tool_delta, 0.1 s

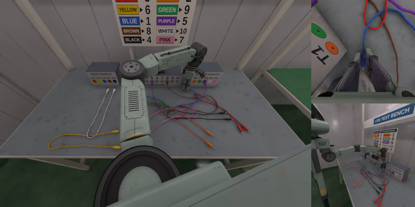R 214 498 539, 0 100 0, -51 0 -86, 11. Base. Head -18 52. Camera 527, 0 79 62, 100 0 0

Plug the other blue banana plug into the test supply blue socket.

R504510461500500500489 B500500500
